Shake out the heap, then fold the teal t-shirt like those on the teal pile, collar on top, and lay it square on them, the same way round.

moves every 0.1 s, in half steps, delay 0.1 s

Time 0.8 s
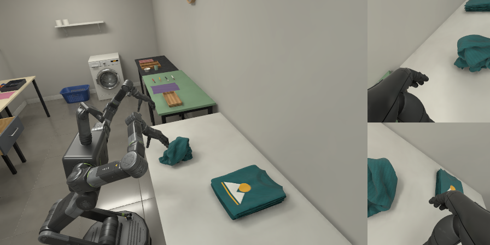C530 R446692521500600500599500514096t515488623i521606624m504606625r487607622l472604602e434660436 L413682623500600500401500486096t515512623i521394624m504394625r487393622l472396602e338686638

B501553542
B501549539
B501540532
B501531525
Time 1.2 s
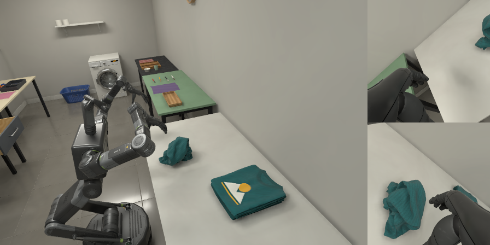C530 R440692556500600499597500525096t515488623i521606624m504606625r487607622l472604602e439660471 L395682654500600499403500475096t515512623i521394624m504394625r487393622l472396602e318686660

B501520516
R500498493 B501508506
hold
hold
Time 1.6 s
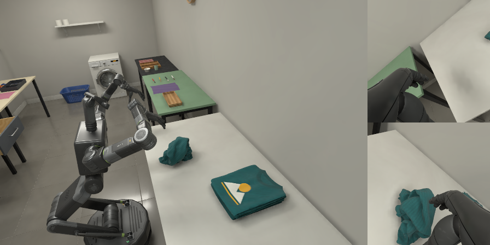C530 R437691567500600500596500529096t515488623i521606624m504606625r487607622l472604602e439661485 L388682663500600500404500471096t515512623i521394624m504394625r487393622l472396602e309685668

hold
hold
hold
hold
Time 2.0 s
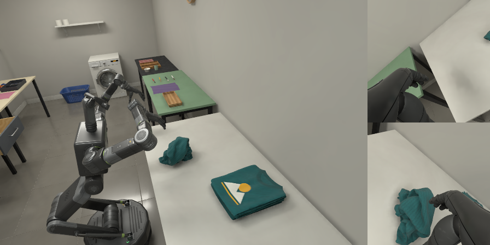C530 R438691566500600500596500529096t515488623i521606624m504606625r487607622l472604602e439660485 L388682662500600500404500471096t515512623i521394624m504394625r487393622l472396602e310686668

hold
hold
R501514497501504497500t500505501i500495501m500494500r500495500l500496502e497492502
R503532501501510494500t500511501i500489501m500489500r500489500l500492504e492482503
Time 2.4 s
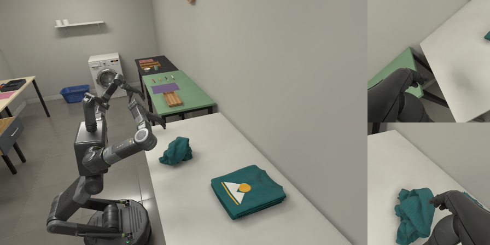C530 R438692566500600500596500529096t515488623i521605624m504606625r487607622l472604602e439660485 L388681662500600500404500471096t515512623i521394624m504394625r487393622l472396602e309686668

R508554502502516492500t500511501i500488501m500488500r500488500l500492504e491478504
R512570500502522489500t500512500i500488500m500488500r500488500e494488513
R513580499501524487500t500512500i500489500m500488500r500488500l501494503e500504526 L499496498
R512582500501526487500t500512500i500489500m500488500r500488500l501490503
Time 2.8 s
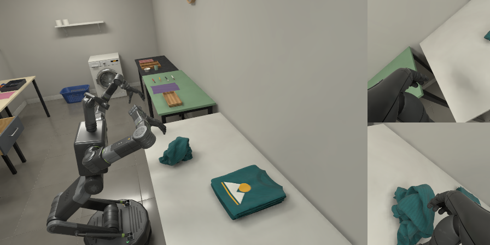C530 R440703566507600500598493517073t515502624i521590626m504591625r488592622l472596607e438657486 L388682662500600500404500471096t515512623i521394624m504394625r487393622l472396602e309686668

R513582501501526487500t500503500i500499500m500496500r500494500
R513576501502524489500t500511500i500496500m500498500r500495500l500491501
R509564499502518489500t500501500i500498500m500498500r500498500l500498500
R508546497502514492500t500504500i500496500m500495500r500496500l500496500
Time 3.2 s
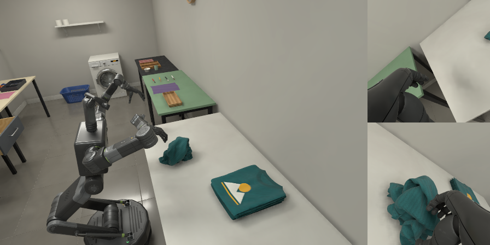C530 R443720567515599500599485500055t515513625i521583626m504584625r488582622l473584609e439662493 L388682662500600500404500471096t515512623i521394624m504394625r487393622l472396602e310686668

R503524498i500499500m500498500l500497500
Rt501516498i500492499m500497499
Rt500501500i500498500m500498500l500499500
Rt500509499i500494500m500495500
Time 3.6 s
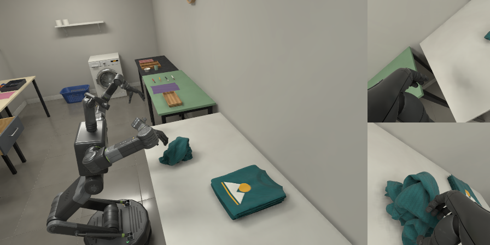C530 R444724567518598500598482496043t516521624i521577625m504580625r488579622l473581609e440666496 L388682662500600500404500471096t515512623i521394624m504394625r487393622l472396602e310686668

Rt499493500i500502500m500499500
Rt500495500i500501500
R498498497
R497496495500502500500
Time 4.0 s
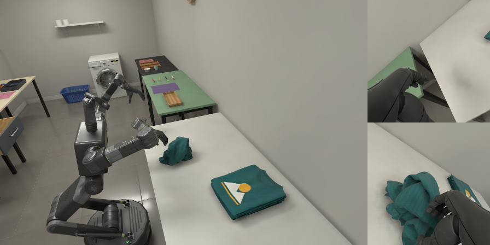C530 R444724567517598499598483496046t515517624i521578625m504578625r488579622l473581609e440666496 L388682662500600500404500471096t515512623i521394624m504394625r487393622l472396602e310686668

hold
hold
hold
R503512498
R505528497
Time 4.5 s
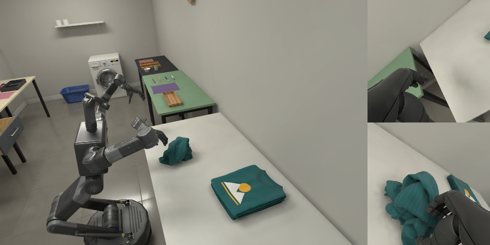C530 R444724567517598499598483495048t515515624i521578625m504578625r488579622l473581609e440665496 L388682662500600500404500471096t515512623i521394624m504394625r487393622l472396602e310686668

R509548496
R512558497
R513566499
R513564499
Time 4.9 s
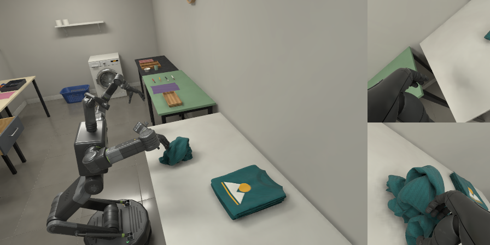C530 R446734567517598499598483495048t515515624i521578625m504578625r488579622l473581609e441670497 L388682662500600500404500471096t515512623i521394624m504394625r487393622l472396602e310686668

R511554498
R508540497
R503520498
hold
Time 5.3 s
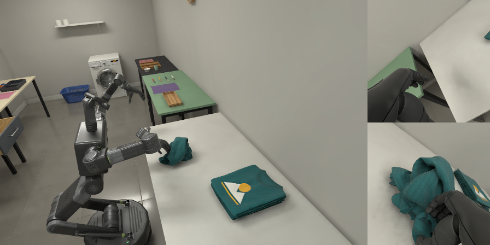C530 R448745567517598499598483495048t515515624i521578625m504578625r488579622l473581609e442677498 L388682662500600500404500471096t515512623i521394624m504394625r487393622l472396602e310686668

hold
Rm500500501
hold
Rt500502500i500498500m500499500r500498500
Rt500505500i500495500m500495500r500495500l500496500
Ri500495500m500495500r500495500
Rt500504500i500495500m500495500r500495500l500496500
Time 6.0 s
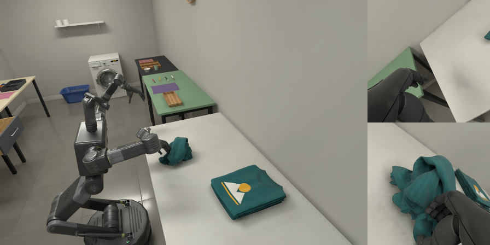C530 R448745567517598499598483495042t515518624i521575625m504575625r488576622l473579609e442677498 L388682662500600500404500471096t515512623i521394624m504394625r487393622l472396602e310686668

Rt500504500i500495500m500495500r500495500l500496500
Ri500495500m500495500r500495500l500496500
Rt500503500i500495500m500495500r500495500l500496500
Rt500503500i500495500m500495500r500495500l500496500
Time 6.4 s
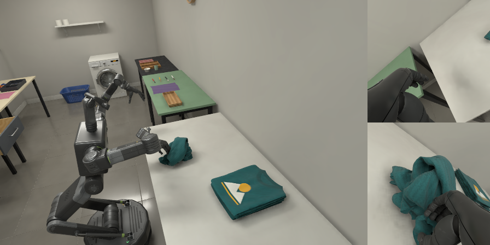C530 R448745567517598499598483495032t515522624i521569625m504569625r488570622l473574609e442677498 L388682662500600500404500471096t515512623i521394624m504394625r487393622l472396602e310686668

Rt500504500i500495500m500495500r500495500l500496500
Ri500495500m500495500r500495500l500495500
Rt499504500i500495500m500495500r500495500l500495500
Rt499504500i500494500m500495500r500495500l500495500
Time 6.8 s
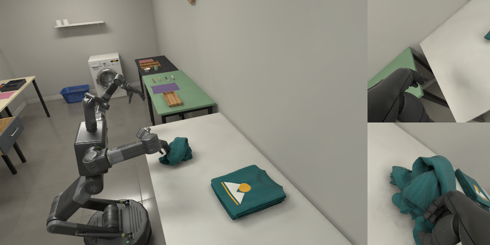C530 R448745567517598499598483495022t516526624i521563626m504563625r488564622l472569609e442677498 L388682662500600500404500471096t515512623i521394624m504394625r487393622l472396602e310686668

Rt500504500i500494500m500495500r500495500l500495500
Rt500504500i500494500m500495500r500495500l500494500
Rt500504500i500494500m500494500r500495500l500494500
Rt500504500i500494500m500494500r500495500l500494500
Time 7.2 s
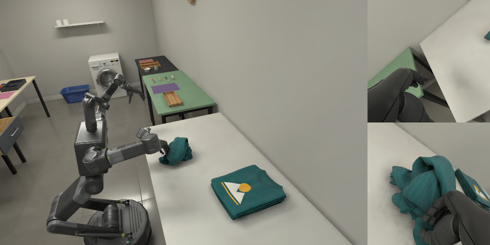C530 R448745567517598499598483495011t515530624i521556626m504557626r488558622l472562610e442677498 L388682662500600500404500471096t515512623i521394624m504394625r487393622l472396602e310686668

Rt500504500i500494499m500494499r500495500l500494500
Rt500505500i500493498m500494499r500494500l500494500
Rt500505500m500495500r500494500l500494500
Rt500505500m500496500r500495500l501494500
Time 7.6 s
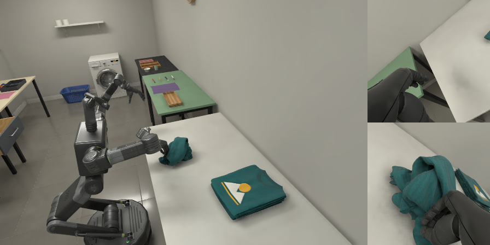C530 R448745567517598499598483495000t515536624i521548625m504550625r488551622l472554610e442677498 L388682662500600500404500471096t515512623i521394624m504394625r487393622l472396602e310686668

Rt500505500
Rt500506500
Rt500507500
Rt500508499
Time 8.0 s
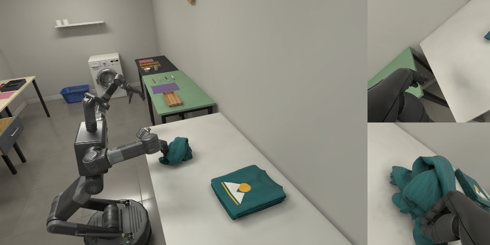C530 R448745567517598499598483495000t515538625i521549625m504547625r488547622l473549610e442677498 L388682662500600500404500471096t515512623i521394624m504394625r487393622l472396602e310686668

Rt500508499i500501500
Rt501510497i499497499m500497499
Rt502522491i498489496m501494497
R498492497t504534481i498481491m501490494
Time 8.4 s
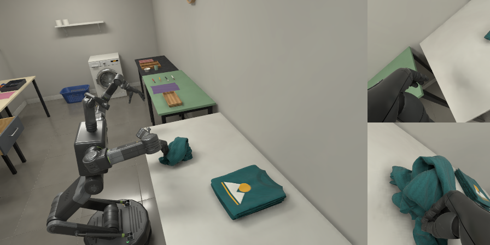C530 R448745567517598499598483495000t515542625i521552626m504548626r488547622l473549610e442677498 L388682662500600500404500471096t515512623i521394624m504394625r487393622l472396602e310686668

R498484497t506538477i498477489m501488493
R499472498i498476488
R499462498i498476488
R499462498
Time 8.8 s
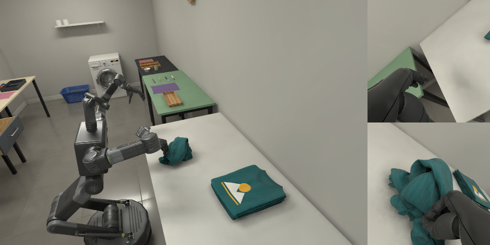C530 R448741567517598499598483495000t515547623i522552626m505547626r488547622l473549610e442676498 L388682662500600500404500471096t515512623i521394624m504394625r487393622l472396602e310686668

R499468498
R499480498
Rt500496501i500499500m499503500r500504500l500504500
Rt500495501m499504500
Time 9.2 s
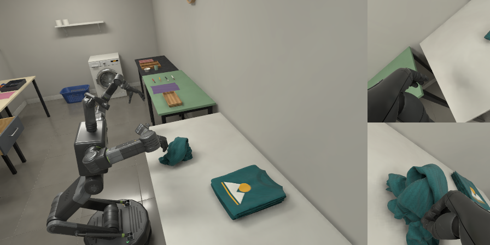C530 R448736567517598499598483495000t514547623i521552626m505547625r488547622l473549610e442672497 L388682662500600500404500471096t515512623i521394624m504394625r487393622l472396602e310686668

Ri500499500
Rt500502499i500497499m500501500
Rt500503498i500498499
Rt500504498
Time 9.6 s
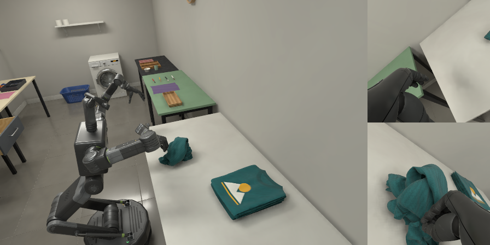C530 R448736567517598499598483495000t514542624i522552626m504551625r488551622l473553610e442672497 L388682662500600500404500471096t515512623i521394624m504394625r487393622l472396602e310686668

Ri500498499m500499499
R498498497t501501500i499500500m500501500r500502500l499502500
R496500498500500504500t500489501i501511501m500512501r500508500l498510501
R496502498t500476501i501522501m499522501r500520501l499522501
R496504498502500506500t500473500i500522500m500526500r500523500l501524500
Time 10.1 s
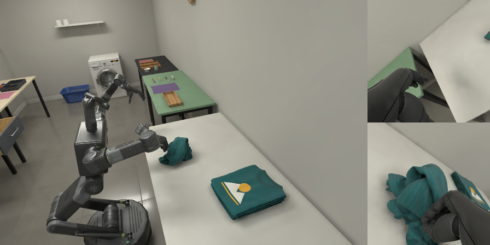C530 R448736567517599499598483495000t514541624i522554626m504553626r488554622l472556610e442672496 L388682662500600500404500471096t515512623i521394624m504394625r487393622l472396602e310686668

R494504499500500507500i499517499m500517499r500516499
R494504499500500507500t501491500i499509499m501508499r500510499l501508498
R494502499502500506500t501498500i499504499
R496502498502500506500
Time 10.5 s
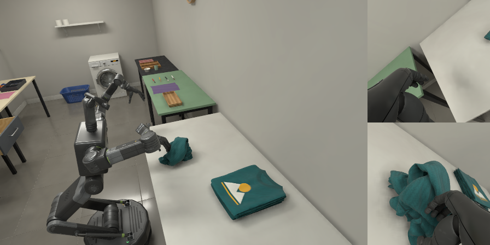C530 R447738567512599499599488495047t514515624i522577626m504578625r488576622l473580610e442673496 L388682662500600500404500471096t515512623i521394624m504394625r487393622l472396602e310686668

R496502498
hold
hold
hold
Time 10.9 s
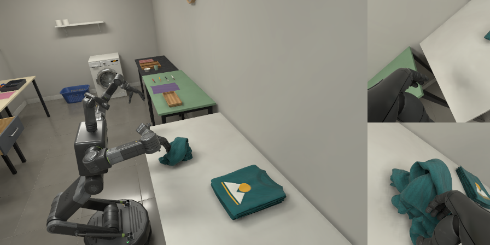C530 R446738567509600500599491495048t515515624i521578625m504578625r488578622l472581609e442674495 L388682662500600500404500471096t515512623i521394624m504394625r487393622l472396602e310686668

R498506497
R498516497
R499530498
R499536498
R499540498
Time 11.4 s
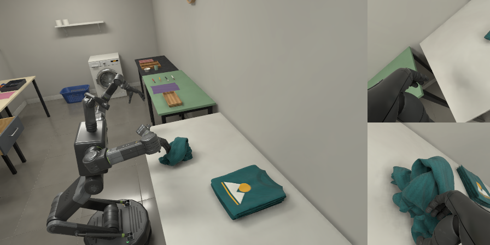C530 R446742567509600500599491495048t515515624i521578625m504578625r488578622l472581609e443676496 L388682662500600500404500471096t515512623i521394624m504394625r487393622l472396602e310686668

R499540498
R499532498
R498524497
R498512497
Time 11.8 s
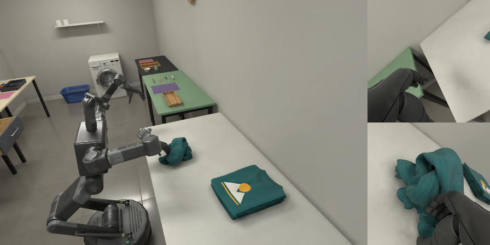C530 R446750567509600500599491495048t515515624i521578625m504578625r488579622l472581609e443680497 L388682662500600500404500471096t515512623i521394624m504394625r487393622l472396602e310686668

hold
hold
R499504498
hold
hold
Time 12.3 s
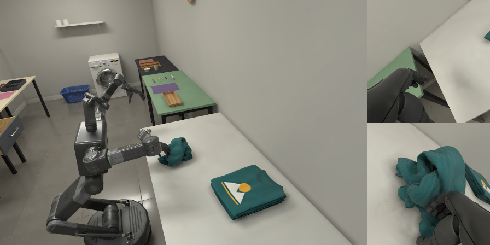C530 R446751567510599500599490495048t515515624i521578625m504578625r488579622l472581609e443681498 L388682662500600500404500471096t515512623i521394624m504394625r487393622l472396602e310686668

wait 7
Rm499500501
hold
hold
hold
hold
Rt500502500i500498500m500497500r500498500l500497500
Rt500505500i500495500m501494499r500495500l500494500
Rl500494500
Rt500504500i500495500m500495500r500495500l500494500
Rt500504500i500495500m500496500r500495500l500494500
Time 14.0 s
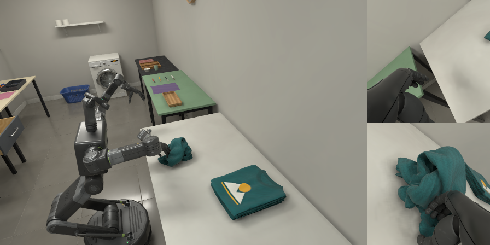C530 R446751567510599500599490495040t515519624i521574625m504574625r487577622l472575609e443681498 L388682662500600500404500471096t515512623i521394624m504394625r487393622l472396602e310686668

Ri500495500m500496500r500495500l500494500
R498502497t500504500i500495500m500495500r500495500l500495500
Rt500504500i500495500m500495500r500495500l500495500
Rt500504500i500495500m500495500r500495500l500495500
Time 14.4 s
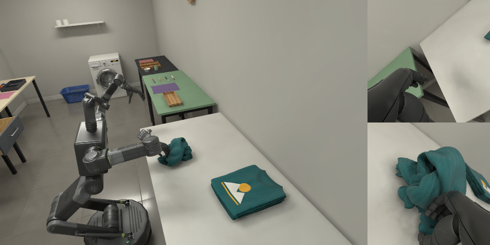C530 R447751567510599500599490495031t515522624i521569625m504569625r487573622l472569609e443681498 L388682662500600500404500471096t515512623i521394624m504394625r487393622l472396602e310686668

Rt500504500i500495500m500495500r500495500l501495500
Rt500504500i500495500m500495500r500495500l501495500
Rt500504500i500495500m500495500r500495500l500495500
Rt500504500i500495500m500495500r500495500l500496500
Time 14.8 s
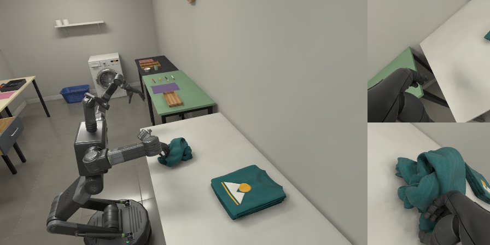C530 R447751567510600500599490495021t515527624i521563625m504564625r487568622l473562609e443681498 L388682662500600500404500471096t515512623i521394624m504394625r487393622l472396602e310686668

Rt500504500i500495500m500495500r500495500l500496500
Rt500504500i500495500m500495500r500495500l500496500
Rt500505500i500494500m500494500r500495500l500496500
Rt500505500i500494500m500494500r500495500l500495500
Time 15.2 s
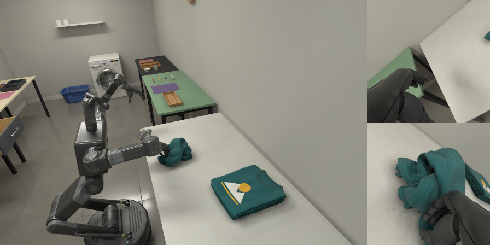C530 R447751567510600500599490495011t515531624i521557626m504559626r487563622l472557609e443681498 L388682662500600500404500471096t515512623i521394624m504394625r487393622l472396602e310686668

Rt500505500i500494499m500494499r500495500l500495500
Rt500505500i500494499m500494499r500495500l500495500
Rt500505500i500495499m500494500r500495500l500496500
Rt500506500m500494500r500495500
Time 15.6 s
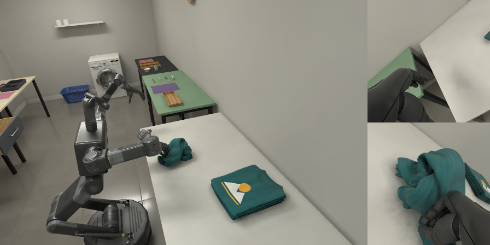C530 R447751567510600500599490495001t515536625i521551626m504553626r487557622l472551609e443681497 L388682662500600500404500471096t515512623i521394624m504394625r487393622l472396602e310686668

Rt500508499r500495500
Rt501516495i499492497m501495498r500492500
Rt503530487i498483493m501492495
Rt505542477i497476488m501488493
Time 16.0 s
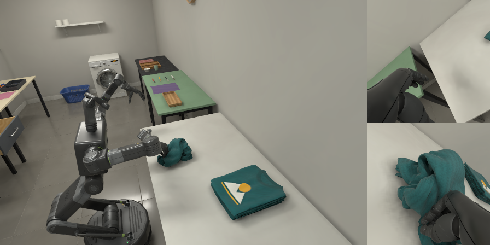C530 R447751567510600500599490495000t515536626i521551626m504549626r487552622l472549609e443681497 L388682662500600500404500471096t515512623i521394624m504394625r487393622l472396602e310686668

Rt505543476
Rr502494497
R498504497501500502500t505542477
hold
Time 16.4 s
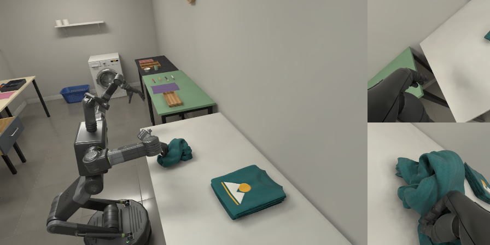C530 R447751567510600500599490495000t516537625i521550626m508549626r487547622l472549609e443681497 L388682662500600500404500471096t515512623i521394624m504394625r487393622l472396602e310686668

hold
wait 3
R499496498
R499490498
R499480498
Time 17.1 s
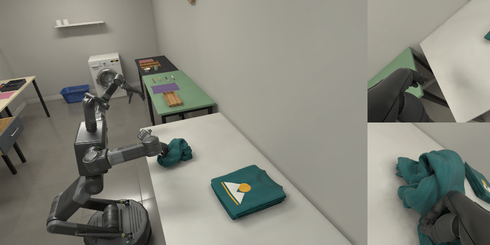C530 R446751567509600500599491495000t516538625i521550626m508549626r489543619l472549609e443681497 L388682662500600500404500471096t515512623i521394624m504394625r487393622l472396602e310686668

R498472497
R499468498
R499468498
R499468498
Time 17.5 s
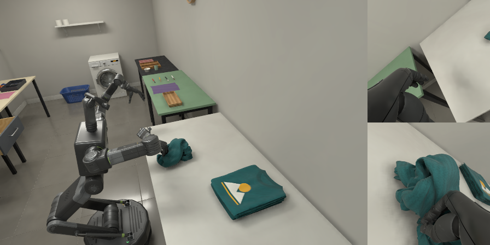C530 R446746567509600500599491495000t516538625i521550626m508549626r489543619l472549609e443678496 L388682662500600500404500471096t515512623i521394624m504394625r487393622l472396602e310686668

R501466497
R498468497
R498470497
R499474498
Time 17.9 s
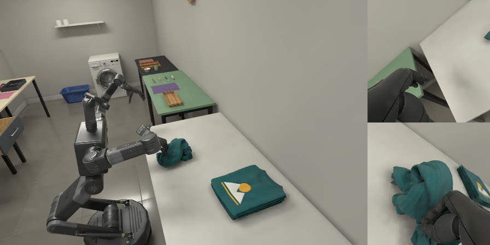C530 R446740567509600500599491495000t516538625i521550626m508549626r489542619l472549609e442675495 L388682662500600500404500471096t515512623i521394624m504394625r487393622l472396602e310686668

R499480498
R499488498
hold
hold
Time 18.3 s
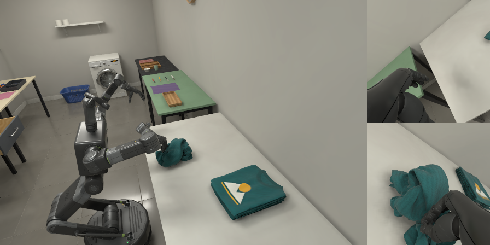C530 R446736567509600500599491495000t516538625i521550626m508549626r489542619l472549609e442673495 L388682662500600500404500471096t515512623i521394624m504394625r487393622l472396602e310686668

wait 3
R499492498 L498492497
R499482498e494484499 L497482495e494486499
R498468497e489468498 L495468496e489468498
R498456497e484454498 L495456496501500497500e482452495
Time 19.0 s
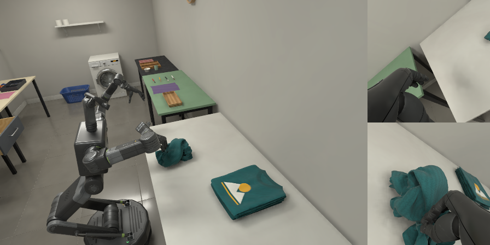C530 R446735567509600500599491495000t516538625i521550626m508549626r489542619l472549609e442672495 L388680662500600500404500471096t515512623i521394624m504394625r487393622l472396602e309685668

R498450497e482448497 L495448496e481440493
R499442498e482442497 L498440497e478426492
R499438498e482438497 L501440497e480420491
R499442498e484442498 L501440497e480424491
